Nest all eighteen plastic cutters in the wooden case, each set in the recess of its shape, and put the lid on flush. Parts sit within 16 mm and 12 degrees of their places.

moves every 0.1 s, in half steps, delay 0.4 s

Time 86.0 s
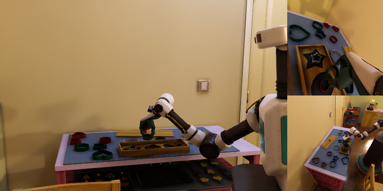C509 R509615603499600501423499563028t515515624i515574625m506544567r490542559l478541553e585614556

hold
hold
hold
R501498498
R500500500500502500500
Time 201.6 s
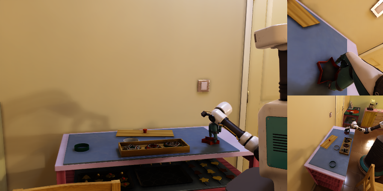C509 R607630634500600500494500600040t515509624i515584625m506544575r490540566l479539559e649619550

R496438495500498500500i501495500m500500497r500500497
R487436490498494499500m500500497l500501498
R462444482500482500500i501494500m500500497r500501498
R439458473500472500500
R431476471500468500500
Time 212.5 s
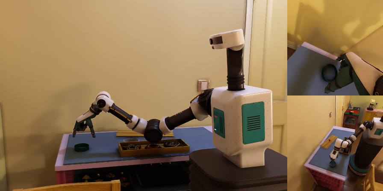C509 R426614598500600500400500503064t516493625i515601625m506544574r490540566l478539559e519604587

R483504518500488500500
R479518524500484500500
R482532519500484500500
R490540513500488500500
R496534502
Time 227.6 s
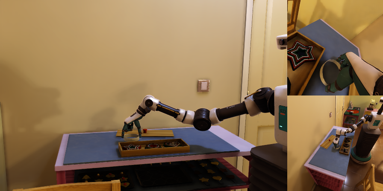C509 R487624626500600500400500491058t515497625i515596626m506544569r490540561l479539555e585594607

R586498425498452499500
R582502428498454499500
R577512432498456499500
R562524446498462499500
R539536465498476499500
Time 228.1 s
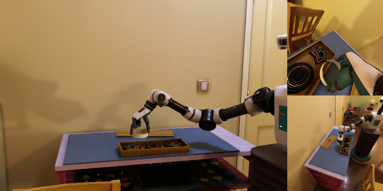C509 R501615614499600501407499462058t515496625i515596626m506544567r490541560l478540554e597598621

R519534483498488499500
hold
R504504498
hold
hold
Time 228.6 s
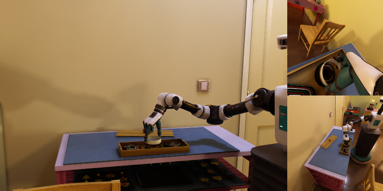C509 R517618600499600500424500435058t515496625i515596626m506544567r490541560l478540554e609594633

hold
R501498498
R499502497500502500500
R501506498
R503508499
R503508499
R503508499
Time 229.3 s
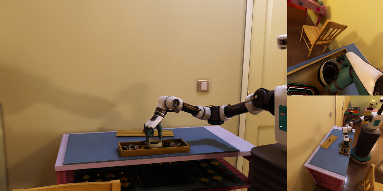C509 R518622599500600500426500433058t515496625i515596626m506544567r490541560l478540554e610595633

R503508499
R503510499
R501510498
R501510498
R504508498
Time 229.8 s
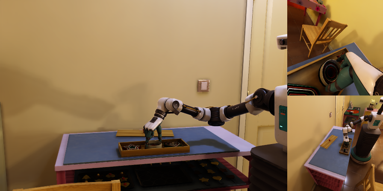C509 R518625599500600500425500434058t515496625i515596626m506544567r490541560l478540554e610597633

R504504498
hold
hold
hold
hold
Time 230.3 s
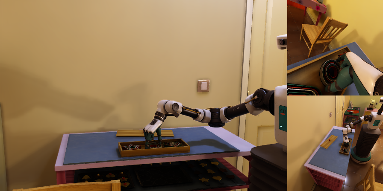C509 R518628599500600500425500434058t515496625i515596626m506544567r490541560l478540554e611598632

R500496500
hold
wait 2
Rt500504501i501497501
R503494499t500501500i500499500
R503492499t500498500i500501500
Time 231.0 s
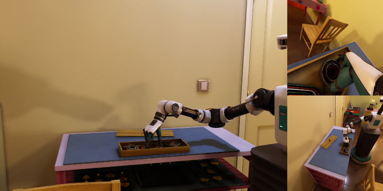C509 R517629599500600500425500433058t515496625i515596626m506544567r490541560l478540554e611599632

R503488499t500496500i500503500
R504476498i500504500
R504464498m500500502r500500501l500500501
R501452498t500499500i500501500m500500504r500499503l500499502
R501450498i500501500m500500505r500498503l501498503
R503456499i500502500m500500505r500499503l501499504
R503468499r500500502l501500502
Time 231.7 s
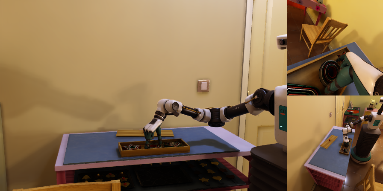C509 R517626599500600500425500434065t515492624i515601625m506544567r490541560l478540554e610598632

R503482499m500500502r500500502l500500502
Rr500500502l500500501
hold
Rr500501501
hold
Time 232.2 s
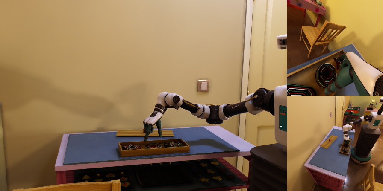C509 R517617599500600500425500434066t515492624i515602625m506543573r490540564l479539558e609594633

R497492510500508500500t500512500i500486500
R490486529500526500500
R479484555502544501500t500510500i500488500
R470488578502558501500t500510499i500487500
R463492590500568500500t500512500i500486501
R463496594500572500500t500512500i500494500
R466496596502562501500t500500501i500499500
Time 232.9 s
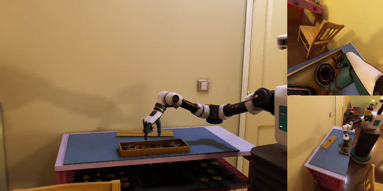C509 R516616601500600500421500439051t515501625i515590625m506543574r490540566l479539559e609593634

R472496607502546501500t500503500i500495499m500500499r500500499l500500499
R480496613502528501500i500497500m500500501r499500500l501500500
R488496618m500500501r499500500
R500494618t500502500i500498500r500500501l500500501
R508494621t500506499i500494499m500500498r500500498l500501499
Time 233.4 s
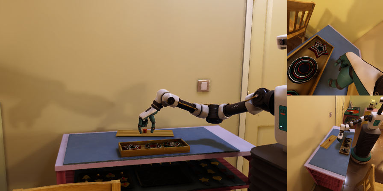C509 R507615623500600500401500488031t515515625i515577625m506543574r490540566l479539559e607593633

R513496615t500502500i500498500m500500499r501500500l500501500
R514502606t500501500i500503500m500500501l500500501
R515512588m500500501r500500501l500499501
R512530558i500502500
R509536531503500499500
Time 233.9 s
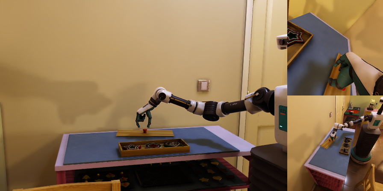C509 R504615652500600500400500500025t515518624i515572625m506543574r490540566l479539559e604587633

R507524509
hold
R506496497
hold
hold
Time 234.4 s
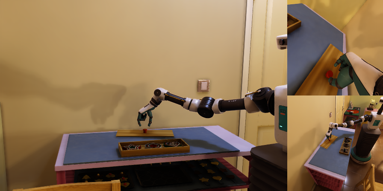C509 R506619671500600500400500500025t515519624i515574625m506543574r490540566l478539560e596582628

R508500495
R510506494497502501500
R511516497
R508528498
R506532497
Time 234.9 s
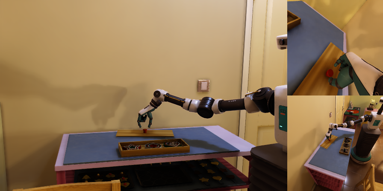C509 R507622673500600501400500500025t515519624i515574625m506543574r490540566l478539560e596582628

R506528494
R508514495
hold
R506496497
hold
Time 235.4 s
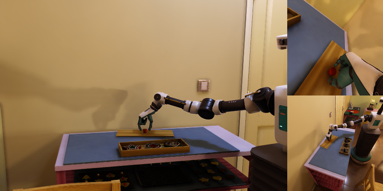C509 R507626672500600499400500501025t515519624i515574625m506543574r490540566l478539560e597584628

hold
Rt500505500i500496500
hold
Rt500505500i500496500
Rt500504500i500496500
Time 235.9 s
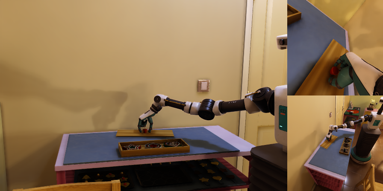C509 R507630672500600499400500501025t515519624i515574625m506543574r490540566l478539560e597585628

Rt500504500i500496500
Rt500504500i500496500
Rt500505500i500496500
Rt500505500i500496500
Rt500505500i500495500
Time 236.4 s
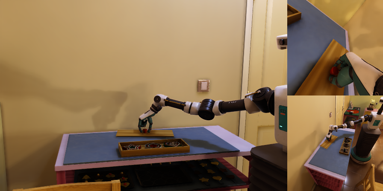C509 R507630672500600499400500501017t515524624i515570625m506543574r490540566l478539560e597585628

Rt500505500i500495500
Rt500502499i500498499
Rt501512496i502488496m500500498r500500498l501501498
Rt502523492i503478492m500500497r500500497
Rt503528489i505473489m500500497r500500497l501500497
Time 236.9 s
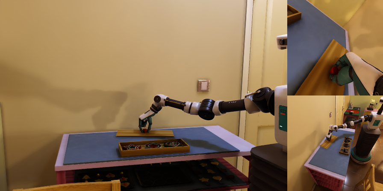C509 R507630672500600499400500501009t515530625i515565626m506543574r490540566l478539560e597585628

R506488497m500500497r500500497l501500497
R506470497m500500497r500500497
R506448497m500500497r500500497l500500498
R508430495m500500497r500500497l500500498
R506422485
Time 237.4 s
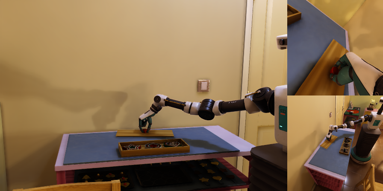C509 R507630672500600499400500501005t515532624i515562625m507543571r490540563l479539557e597585628

R504428463502496501500m500500497r500501497l500501498
R499444434502494501500
R496466409500492500500m500500497l500501498
R494484392498492499500
R495492386500492500500i505473488m500501498r499501499l500501499
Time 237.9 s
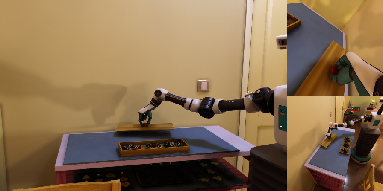C509 R507618671500600499400500501005t515533624i515563625m507544567r490540559l479540554e598582630

R501494384499492502500
R507492386499492502500
R515492388500490500500r500502499
R524492389500490500500
R531494393498492499500
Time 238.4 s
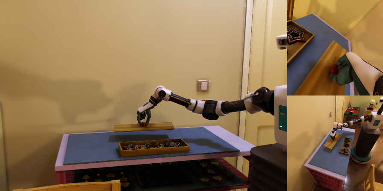C509 R505613648500600501400500494005t515533624i516563625m507544563r490541557l478541551e604587633

R537492394497492501500
R542494397500490500500
R545496401500490500500
R541502411500492500500
R531510432498494499500
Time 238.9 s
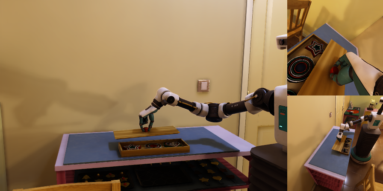C509 R509613621500600500401500487006t515533624i517563625m507545563r490543556l478542551e608591635

R520516458
R509510480500498500500
hold
hold
hold
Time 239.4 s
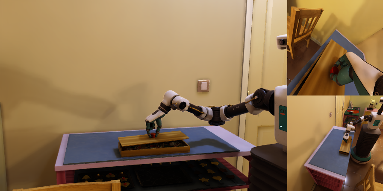C509 R518615600500600500402500480006t515533624i517563625m507545563r490543556l478542551e611596634

R503492502497506505500t504526490
R502494504495510509500
R503504502496508507500
R503512499
R502510497
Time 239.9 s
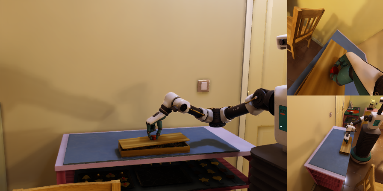C509 R518617599500600500402500480006t515533624i517563625m507545563r490543556l478542551e612598633

hold
hold
hold
Rt504525490
R503492499
